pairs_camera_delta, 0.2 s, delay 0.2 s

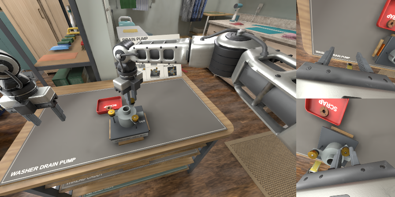R -74 5 503, 0 75 67, 63 -52 58, 24. L -346 74 402, 0 74 67, 97 -17 18, 70. Base. Camera 466, 0 -74 -67

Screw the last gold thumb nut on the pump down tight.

R: rotation rx=+0.0 ry=+34.0 rz=+30.6 grip=-23 | base forward=+0 left=+0 turn_left=+0.0
